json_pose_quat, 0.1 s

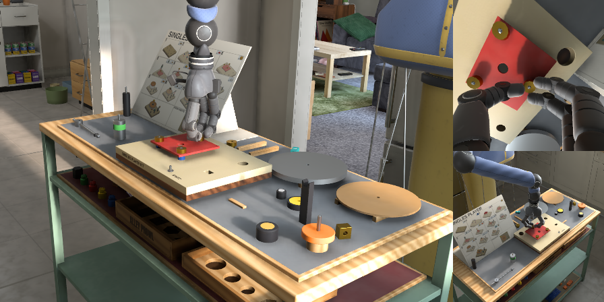R 740 -244 73, 0 -1 -100, -86 -50 0, 9, tips 0 -18 159, 15 18 160, -15 9 158. Base. Camera 1512 808 500, -60 -73 -33, -78 62 3
{"arm": {"position": [0.740, -0.244, 0.073], "rotation": [0.003, 0.867, -0.499, 0.001], "gripper": 0.009, "thumb": [0.000, -0.018, 0.159], "index": [0.015, 0.018, 0.160], "middle": [-0.015, 0.009, 0.158]}, "base": [0.000, 0.000, 0.000]}

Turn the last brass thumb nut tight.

{"arm": {"position": [0.739, -0.245, 0.073], "rotation": [0.004, 0.744, -0.669, 0.002], "gripper": 0.000, "thumb": [0.000, -0.010, 0.154], "index": [0.015, 0.010, 0.156], "middle": [-0.015, 0.007, 0.157]}}
